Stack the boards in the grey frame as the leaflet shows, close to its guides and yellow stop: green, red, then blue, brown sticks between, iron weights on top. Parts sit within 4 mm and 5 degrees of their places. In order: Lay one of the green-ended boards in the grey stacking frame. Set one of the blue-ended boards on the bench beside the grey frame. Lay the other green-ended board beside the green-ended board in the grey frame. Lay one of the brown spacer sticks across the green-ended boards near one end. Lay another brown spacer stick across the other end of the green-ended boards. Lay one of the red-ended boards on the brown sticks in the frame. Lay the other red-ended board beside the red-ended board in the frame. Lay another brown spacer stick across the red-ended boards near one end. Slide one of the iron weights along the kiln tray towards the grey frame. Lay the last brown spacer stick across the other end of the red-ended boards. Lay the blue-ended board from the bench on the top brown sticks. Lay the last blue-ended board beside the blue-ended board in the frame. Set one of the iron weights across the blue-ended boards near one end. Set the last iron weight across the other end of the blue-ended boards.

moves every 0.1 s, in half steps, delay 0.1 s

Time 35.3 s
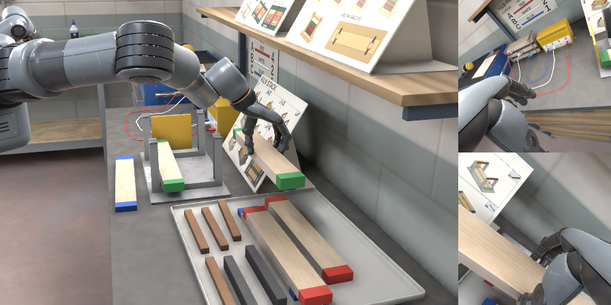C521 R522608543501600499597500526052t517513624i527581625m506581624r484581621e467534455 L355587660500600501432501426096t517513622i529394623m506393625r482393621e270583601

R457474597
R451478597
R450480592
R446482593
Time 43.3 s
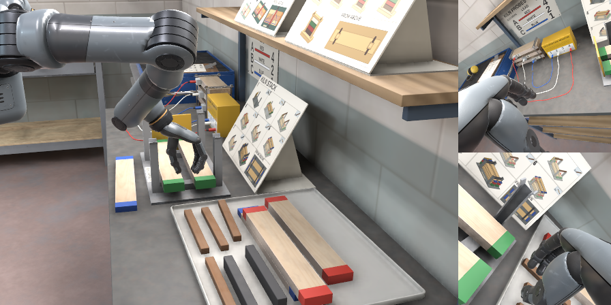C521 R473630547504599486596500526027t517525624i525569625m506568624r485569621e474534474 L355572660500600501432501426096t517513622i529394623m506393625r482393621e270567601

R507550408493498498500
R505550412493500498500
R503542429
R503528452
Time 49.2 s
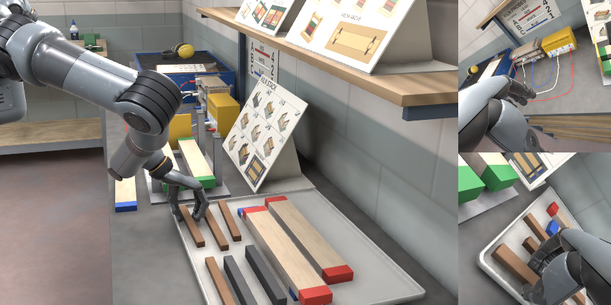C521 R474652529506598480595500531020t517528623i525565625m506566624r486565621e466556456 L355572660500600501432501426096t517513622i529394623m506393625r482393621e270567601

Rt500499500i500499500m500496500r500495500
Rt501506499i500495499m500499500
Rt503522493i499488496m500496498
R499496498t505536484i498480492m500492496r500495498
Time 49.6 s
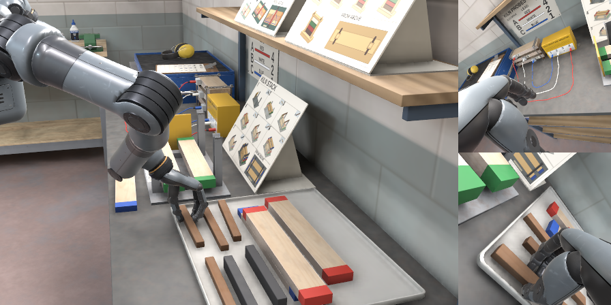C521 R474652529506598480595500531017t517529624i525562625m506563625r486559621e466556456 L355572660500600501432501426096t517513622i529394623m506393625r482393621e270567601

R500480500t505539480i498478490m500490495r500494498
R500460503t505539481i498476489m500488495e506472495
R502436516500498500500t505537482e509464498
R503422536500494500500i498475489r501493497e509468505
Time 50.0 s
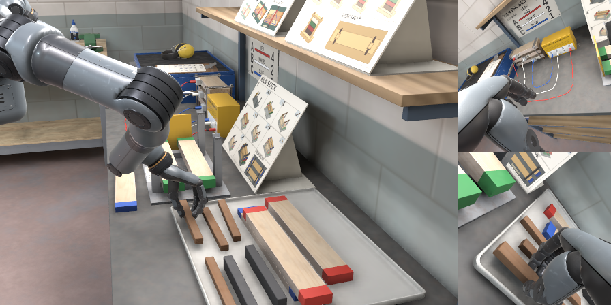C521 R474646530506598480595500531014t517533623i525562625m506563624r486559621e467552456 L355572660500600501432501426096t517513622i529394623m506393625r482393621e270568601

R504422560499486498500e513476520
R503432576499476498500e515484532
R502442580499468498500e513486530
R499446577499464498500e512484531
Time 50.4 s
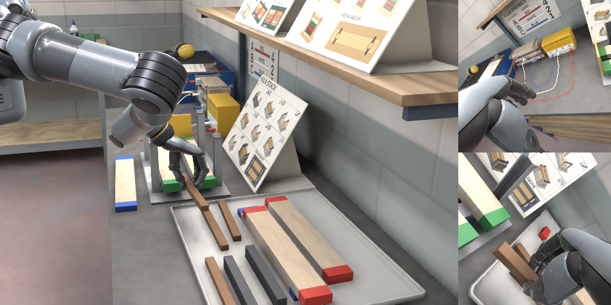C521 R475631541509598480591500541014t517532623i525562625m506562624r486558621e469548459 L355572660500600501432501426096t517513622i529394623m506393625r482393621e270568601

R493444572499462498500
R487442571500462497500
R483444569500464497500
R479448570499464498500
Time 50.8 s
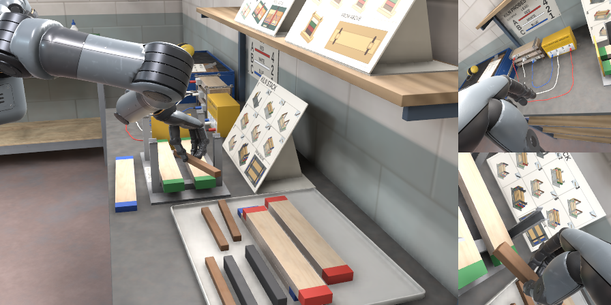C521 R474617560517597484574499567014t517532623i525562625m506562624r486558621e472544468 L355572660500600501432501426096t517513622i529394623m506393625r482393621e270567601

R474454574499462498500
R472462578500462497500
R469472580500464497500e506496553
R467480581499464498500
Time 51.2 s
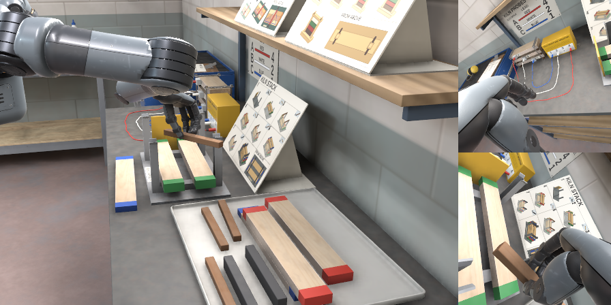C521 R468608577522597488551498586014t517532623i525562625m506562624r486558621e474543479 L355572660500600501432501426096t517513622i529394623m506393625r482393621e270568601

R468488583500462500500
R467492584502462499500
R468494583500464497500
R470496585499464498500
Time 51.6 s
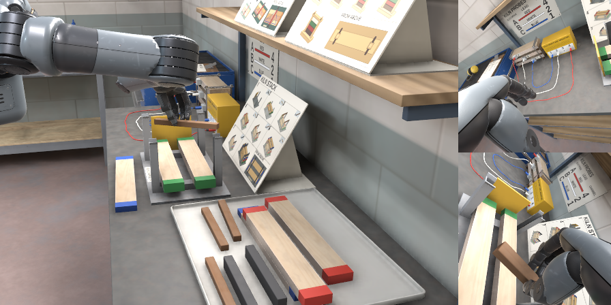C521 R461605596526596494525499597014t517532623i525562625m506562624r486558621e473544493 L355572660500600501432501426096t517513622i529394623m506393625r482393621e270568601

R470498585500462500500e488498565
R472500585502462499500e485492565
R474502587500464497500
R475502585500464497500
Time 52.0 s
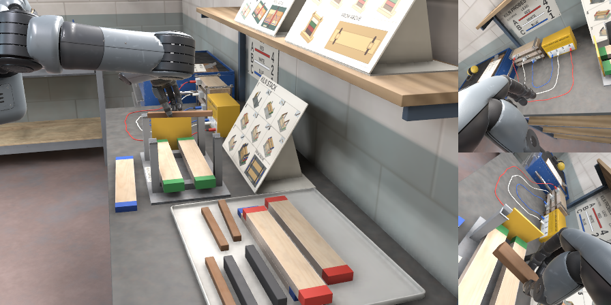C521 R455605613527596500500500600014t517532623i525562625m506562624r486558621e471543504 L355572660500600501432501426096t517513622i529394623m506393625r482393621e270567601

R475502588502466499500
R475502588500472500500
R479500574500482500500
R485500555502490499500
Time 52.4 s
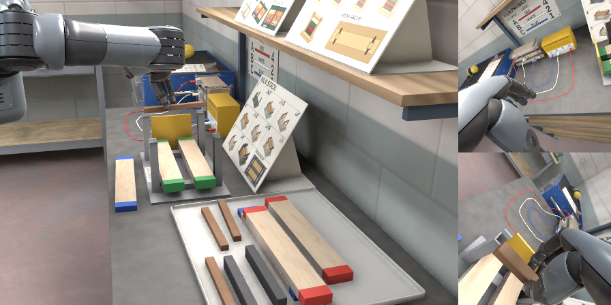C521 R449606635528596507473501596014t517532623i525562625m506562624r486558621e461543524 L355572660500600501432501426096t517513622i529394623m506393625r482393621e270567601

R492502529
hold
hold
hold
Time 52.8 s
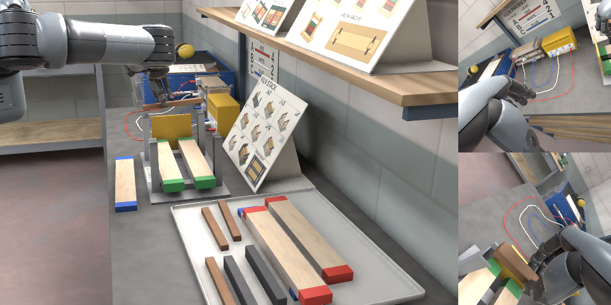C521 R448606641528596508470501596014t517532623i525562625m506562624r486558621e459543528 L355572660500600501432501426096t517513622i529394623m506393625r482393621e270567601

hold
hold
R500504500503502500500
R503510500508504501500
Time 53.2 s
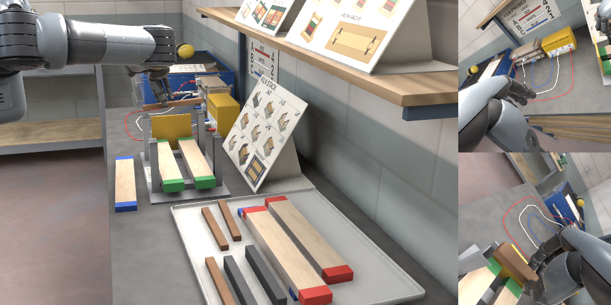C521 R448606641528596508471500596014t517532623i525562625m506562624r486558621e459543527 L355572660500600501432501426096t517513622i529394623m506393625r482393621e270567601

R503516500508504501500
R502522499508504501500
R500524500e500514497
R498526501
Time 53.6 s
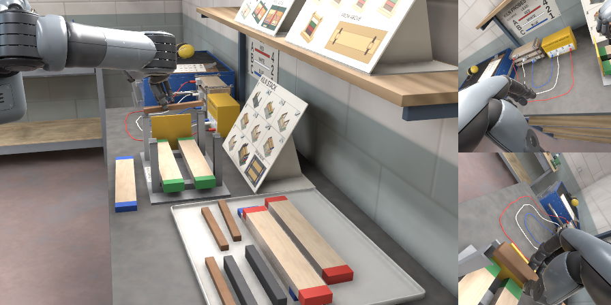C521 R448609641527595513474494596014t517532623i525562625m506562624r486558621e460547526 L355572660500600501432501426096t517513622i529394623m506393625r482393621e270567601

R494526499
R492528496
R496522498
R502520499498500504500
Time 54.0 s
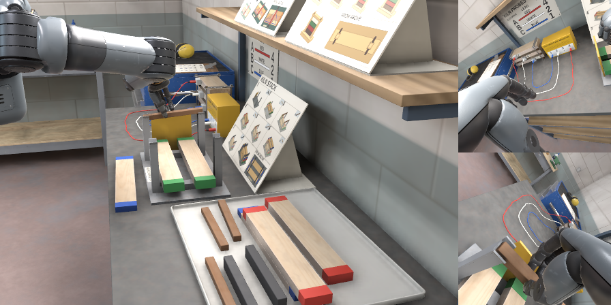C521 R447615641527595514474494596014t517532623i525562625m506562624r486558621e459550526 L355572660500600501432501426096t517513622i529394623m506393625r482393621e270568601

R503528500499500508500
R504538502497500510500
R504552502498500507500
R503562500499500506500
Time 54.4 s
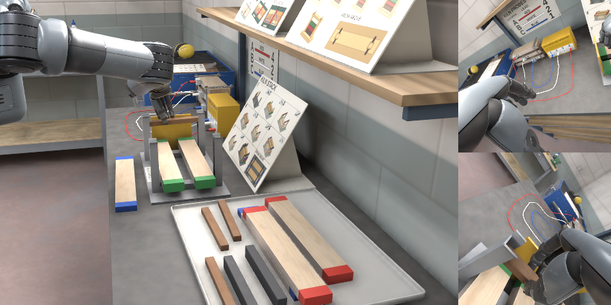C521 R448623641522597512474494596014t517532623i525562625m506562624r486558621e456555527 L355572660500600501432501426096t517513622i529394623m506393625r482393621e270568601

R500564500
R500556500
R500542500
R500530500
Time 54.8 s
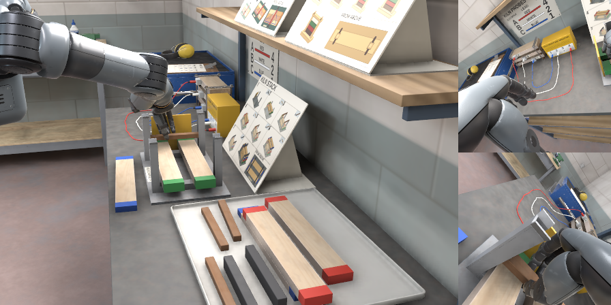C521 R448635641520597512474494596014t517532623i525562625m506562624r486558621e453560529 L355572660500600501432501426096t517513622i529394623m506393625r482393621e270568601

R500514500
hold
hold
Rt504529488i498481493m500491496r500496498
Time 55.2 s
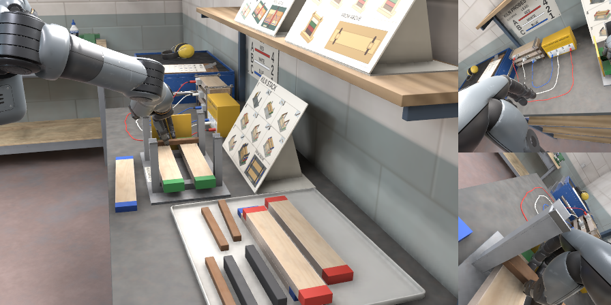C521 R448639641520597512474494596014t517532623i525562625m506562624r486558621e451562529 L355572660500600501432501426096t517513622i529394623m506393625r482393621e270568601

Rt501510497i499493498m500497499r500499500
R500498500t500499500i500501500m500501500r500501500
R500494500t500499500i500501500m500501500r500501500
R500480500t500499500i500502500m500502500r500503500e510482500
R502462499t500498500i500502500m500502500r500503500
R500444497t500494500i501505500m500506500r499508500
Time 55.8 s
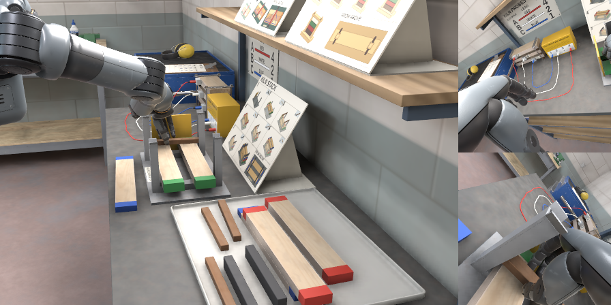C521 R448636641520597512474494596019t517529623i525565625m506565625r486560621e453559529 L355572660500600501432501426096t517513622i529394623m506393625r482393621e270568601

R503436490t500492500i501506500m500506500r499510500
R511444469500504500500t500494500
R520458441500512503500t500498500i500502499
R530476421499522506500
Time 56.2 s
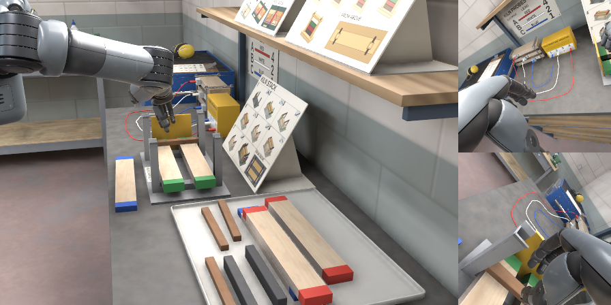C521 R449624637521597512477493597032t516522623i526570625m506571625r485570621e461554520 L355572661500600501432501426096t517513622i529394623m506393625r482393621e270568601

R534488410499530506500
R534498407501534507500
R534504410501536507500e523514416
R534512410499538506500e517510418
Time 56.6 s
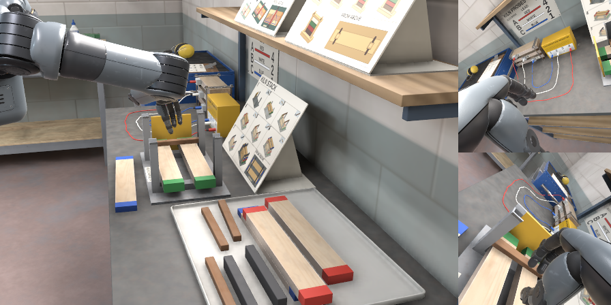C521 R456621620519598509496492600031t516523623i526570624m506571625r485571621e467556506 L355572660500600501432501427096t517513622i529394623m506393625r482393621e270568601

R532518411499536506500
R534522410501536507500
R534522410501538507500
R532522411499536506500
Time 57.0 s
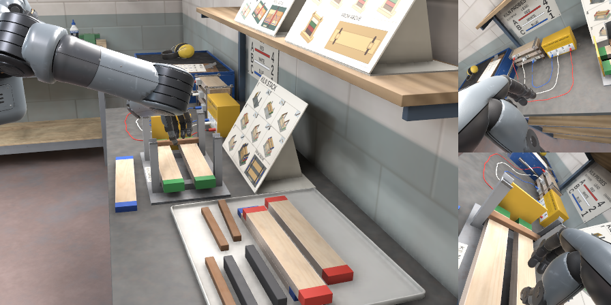C521 R463624600516599505524492597031t517523623i526570624m506571625r485571621e470559488 L355572660500600501432501426096t517513622i529394623m506393625r482393621e270568601

R532524411499536506500e497500431
R534524413501536504500e495494432
R534524413499536506500
R531522413501536507500
